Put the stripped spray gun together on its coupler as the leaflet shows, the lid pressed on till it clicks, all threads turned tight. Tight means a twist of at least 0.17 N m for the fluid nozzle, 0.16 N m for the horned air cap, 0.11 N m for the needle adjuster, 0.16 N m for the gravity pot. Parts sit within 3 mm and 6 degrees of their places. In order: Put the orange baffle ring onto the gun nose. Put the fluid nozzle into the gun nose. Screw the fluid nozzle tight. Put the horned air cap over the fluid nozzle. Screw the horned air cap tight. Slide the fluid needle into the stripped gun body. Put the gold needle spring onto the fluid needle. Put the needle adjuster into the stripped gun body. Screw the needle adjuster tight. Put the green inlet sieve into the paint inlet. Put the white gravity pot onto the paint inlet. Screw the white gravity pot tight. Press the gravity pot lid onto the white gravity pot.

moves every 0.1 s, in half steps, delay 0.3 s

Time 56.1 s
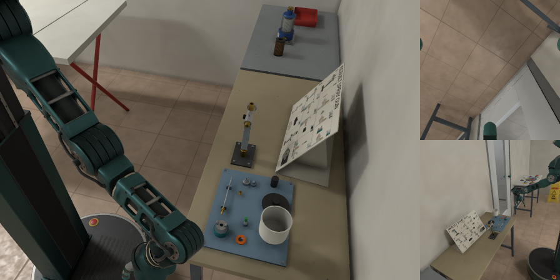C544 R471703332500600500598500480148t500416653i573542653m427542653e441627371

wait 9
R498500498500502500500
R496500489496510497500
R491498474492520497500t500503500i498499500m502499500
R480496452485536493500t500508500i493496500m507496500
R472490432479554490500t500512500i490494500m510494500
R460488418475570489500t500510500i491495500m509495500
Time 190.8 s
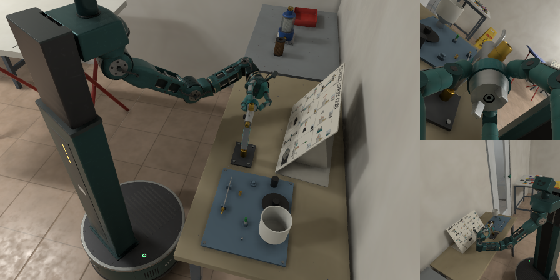C544 R543691493474499403407472525044t500469652i525515652m474515652e483698523

R502498500517500560500t500504500i497498500m504498500
Ri500500501
Rt500499500i499500500m501500500
R498500500498502491500t500503499i495497498m505497498
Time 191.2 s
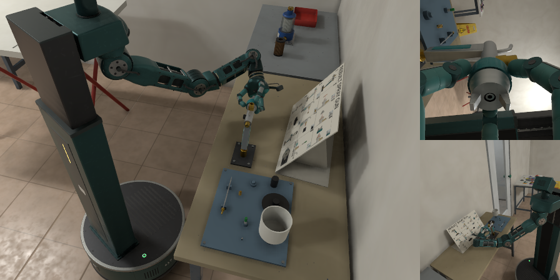C544 R543691493476499403447416514045t500469652i527515652m474515652e488690524

R498500498489502459500t500507497i491495496m509495496
R500500498479500423500t500509497i490494496m511494495
R500500500473498402500m510494496
R500500502472498397500t500507498
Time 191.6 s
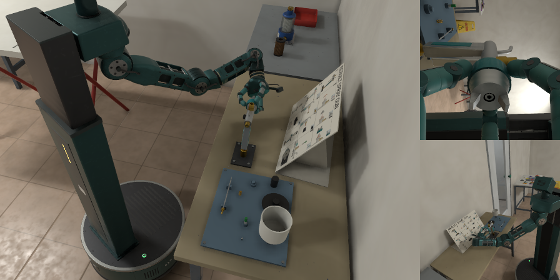C544 R543691493475499403447416514042t500470652i525515652m475514652e490688524

R500500500472500399500
R500500500473500406500t500506498i493496498m507496497
R500500500483498440500t500502499i498499499m503498499
R500500500495498483500t500499500i501500500m499500500
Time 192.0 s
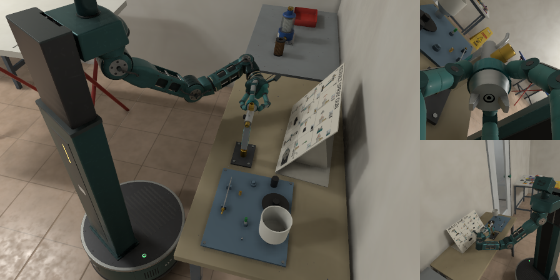C544 R543691493475500403407472524041t500471652i524514651m476514652e484697524

R500498500510500536500t500498500i501501500
R500500500521502577500t500498500i501501500m499501500
R500500500527500598500
R500500500528500603500t500501500
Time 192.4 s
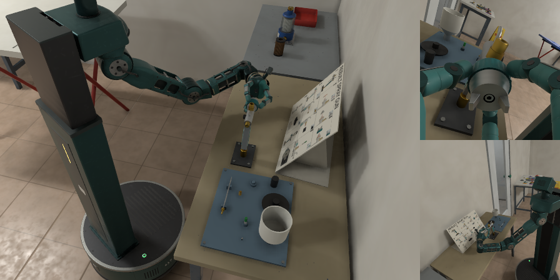C544 R543691493475500403403505525043t500469652i526515652m474515652e482699523

R500498500528500603500t500501500
R500500500526500594500t500501501i499499501m501499501
R502500500517500560500t500499501i497498501m503498501
hold
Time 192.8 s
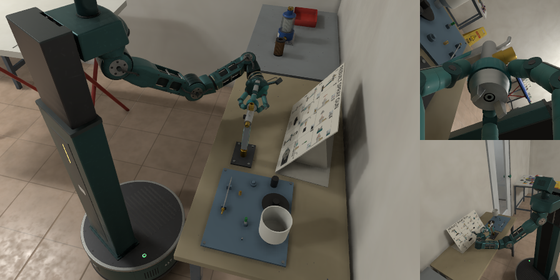C544 R543691493475499403424439520045t500469652i526515652m474515652e485695524

Rt500503499i497498498m503498498
R498498500499500492500t500506498i494496497m507496497
R500500498489500457500t500509497i490494495m511494495
R500500500479500423500
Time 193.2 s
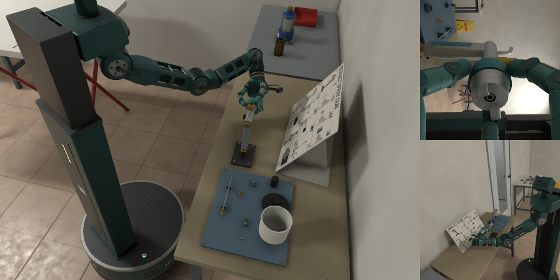C544 R543691493475499403451414513044t500468653i525515653m475515653e490688524

R500500502473500404500
R500500502472500399500i491495497
R500500500472500397500
R500500502473498404500t500505499i493496498m508496497
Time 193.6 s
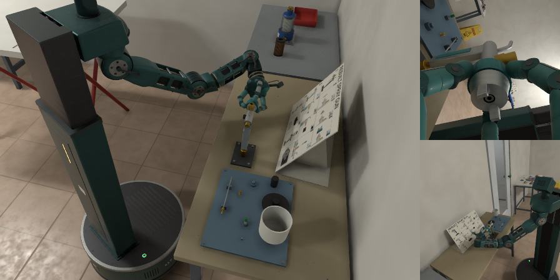C544 R543691493475500403424438520040t500471652i524514652m476514652e487692524

R500500502483498440500t500502499i498499499m503499499
R500500500493500484500t500499500i501500500m499500500
R500500500509500538500t500499500i501501500m499501500
R500500500521500577500t500498500i502501500m499501500
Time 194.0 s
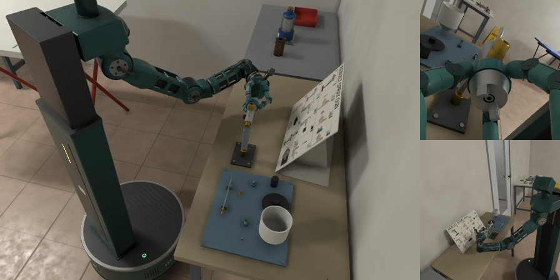C544 R543691493475500403403505525041t500471652i524514652m475514652e482699523

R500498500527500598500
R500498500528500603500
R500500500528500603500
R502500500527500594500t500501500i499499500m502499500
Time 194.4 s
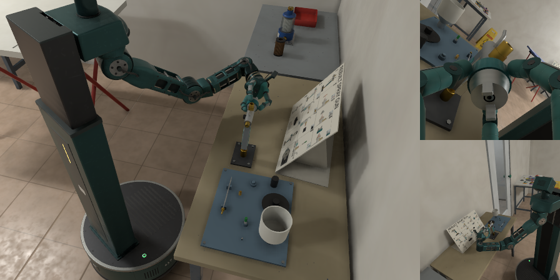C544 R543691493475500403407472524045t500468652i526515652m474515652e482698523

R502500500517500560500t500504500i497498500m504498500
R500498500
Rt500504501i497498501m499500500
R500498498498502491500t500501500i498499500m503498499
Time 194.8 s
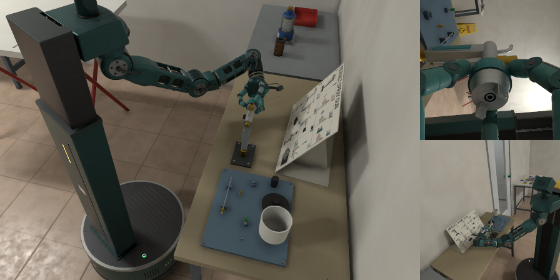C544 R543691493475500403447416514045t500469652i526515652m474515652e488690524

R500500498489502457500t500504498i494497497m507496497
R498500498480500421500t500507496i490494495m512493495
R498500500473500404500t500508497m513493495
R500500502472500399500
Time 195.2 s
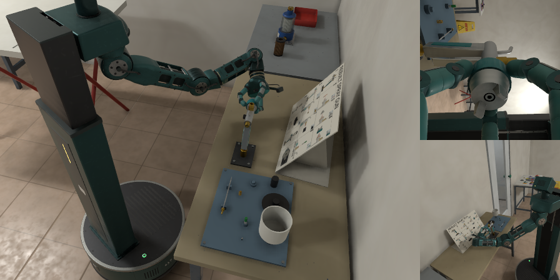C544 R543691493475499403447416514042t500470653i525514653m474515653e490688524

R500500502472498397500i491495497m511494496
R500500500473498404500
R500500500481498438500
hold
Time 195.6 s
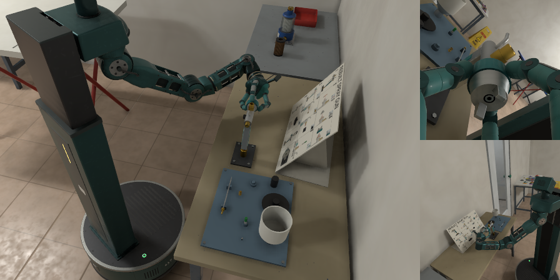C544 R543691493474500403407471525040t500471652i524514651m476514652e484696524

R502500500
hold
Rt500506498i493496498m509494497
Rt500502499i498499499m503498499
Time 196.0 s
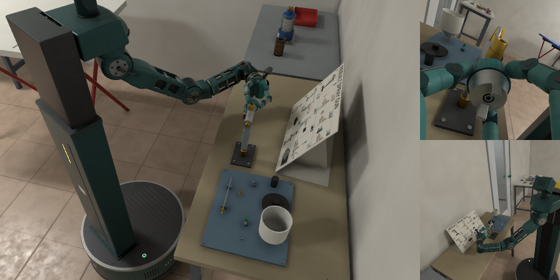C544 R543691493475500403404509525041t500470652i524514652m475514652e482699523

Rt500499500i501500500m499500500
Rt500498500
R500500500502500509500t500498500i501501500m499501500
R500500500511500541500t500498500i501501500
R498500500521502577500t500499500m499501500
R500500500527500598500
R500500498528500603500i502501500m499501500
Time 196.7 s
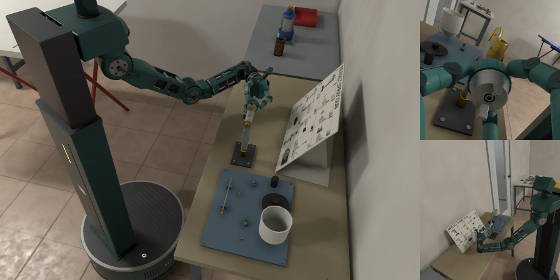C544 R543691493475500403403504525046t500468652i526515652m473516653e482699523

R500498498528500601500
R500498500527500594500t500502500i498499500m503498499
R502498500517500560500t500504500i496498500m505497499
R500500500t500504500m504497500
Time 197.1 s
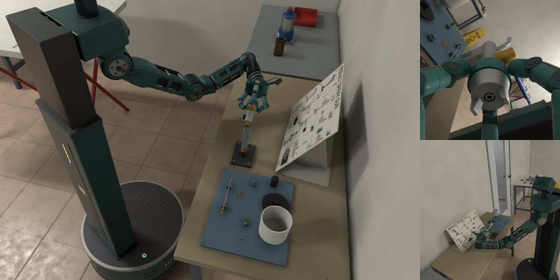C544 R543691493475499403424438520048t500467652i527516652m472516653e485695524

Rt500501500i499500500m501500500
Rt500507497i490494496m511494496
Rt500516494i479488490m520488490
R500500500498500491500t500521491i473485486m526485486
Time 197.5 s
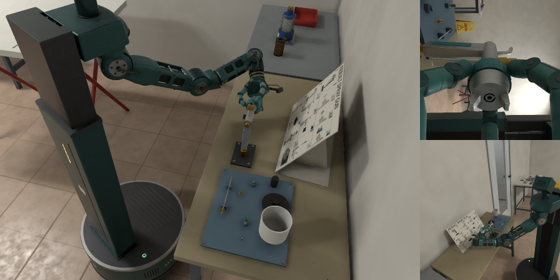C544 R543691493475499403451414513044t500470653i526515653m474515653e490688524

R500500500489500457500
R500500500479500423500i475486486
R500500502473500404500i476486487
R500500502472500397500
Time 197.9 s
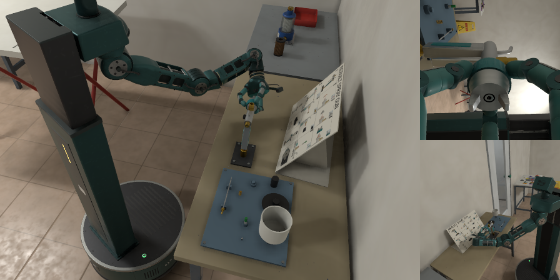C544 R543691493475500403446417514040t500471652i524514652m476514652e489689524

R500500500472500395500
R500500500471498401500
R502500500479498435500
R502500500491498470500
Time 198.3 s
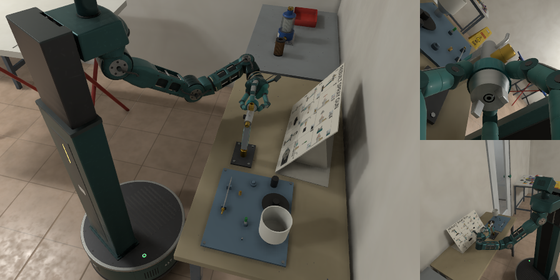C544 R543691493474500403408470524039t500471651i523513651m476514651e484696524

hold
hold
Rt500516494i483490491m519489491
R502500500500500500500t500505499i494496498m507496498
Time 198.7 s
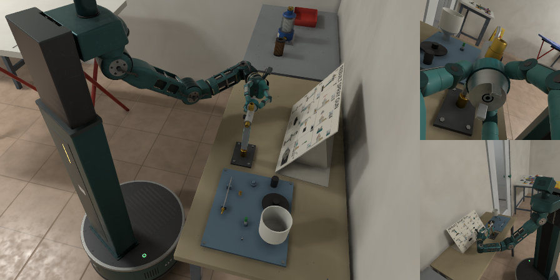C544 R543691493475500403403508525039t500470652i523513651m476514651e482699523

Rt500499500i501500500m500500501
R502500500503500507500t500499500m499500500
R502500498512500543500t500498500i501501500m499501500
R500498498523500586500m499500499
R500498500529500607500
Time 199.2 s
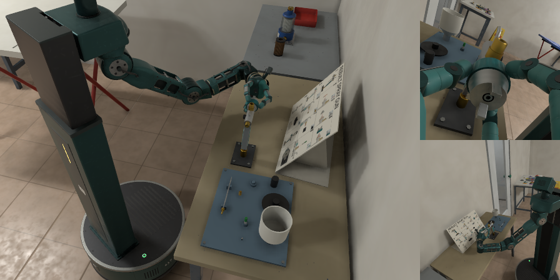C544 R543691493475500403403508525043t500469652i525514652m475515653e482699523

R502500500528500605500t500502500i498499500m502499500
R502500500518500566500t500504500i497498500m503498500
R500500500507500526500t500504500i501500500
R500500500t500504500m499500500
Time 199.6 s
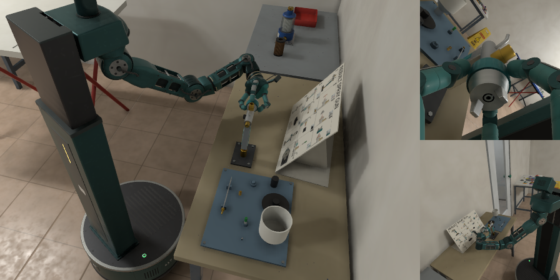C544 R543691493475500403417449522045t500467652i526515652m474515652e484696524

Rt500507497i490494496m510495496
Rt500515494i479488491m520489491
R498498500498500489500t500520491i473484486m527484485
R500500500488500453500
R500500500477500414500m526485486
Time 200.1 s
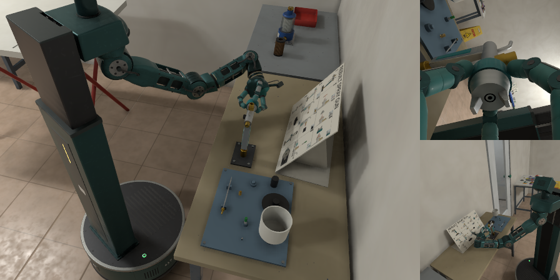C544 R543691493475499403429433519041t500471652i525514652m475515652e487693524

R498500502471500391500
R500502500471498393500t500521491i476486487
R502500500480498429500
R502500500489498470500
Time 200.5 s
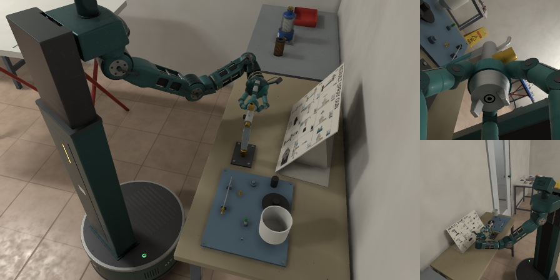C544 R543691493474500403413458523039t500471652i523513652m476514652e484696524

hold
hold
Rt500518492i481489490m521487489
Rt500512497i486492494m516490494
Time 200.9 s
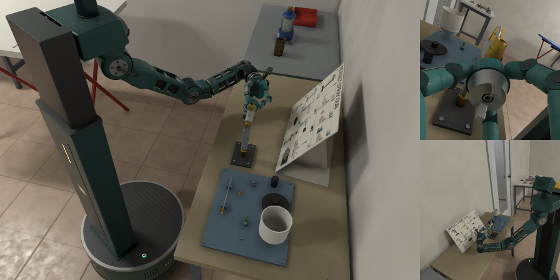C544 R543691493475500403403507525039t500470652i523513652m476514652e482699523

Rt500489505i508505504m493503504
Rt500462505i532518506m470517506
R502500498500500498500t500453501i545526502m460523502
R500500498t500462496i537521497m463522497
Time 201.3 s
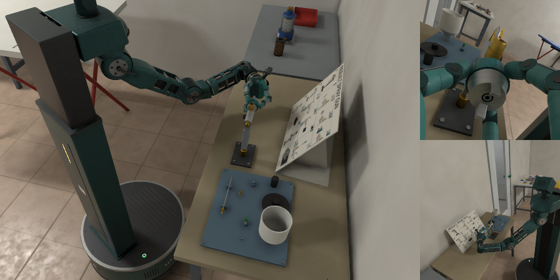C544 R543691493475500403403508525040t500469653i523513652m476514652e482699523

Rt500480495i523513494m475514494
Ri511506496
Rt500497499
Rt500498499
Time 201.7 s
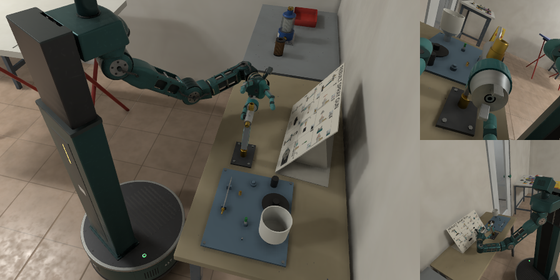C544 R543691493475500403404509525135t500421654i565538655m436537655e482699523

hold
Rt500499500
R501500506501500504500
R504500513502500509500t500505500i498499500m503498500
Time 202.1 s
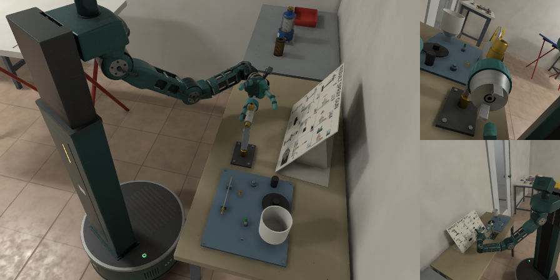C544 R543691493475500403404509525148t500416652i573542653m427542652e482699523

R506500525505500519500t500511500i493496500m508496500
R508500536507500528500t500512500i490494500m511494500
R511500549510500536500t500510500i491495500m510494500
R512500557508500544500t500506500i491495500m510494500
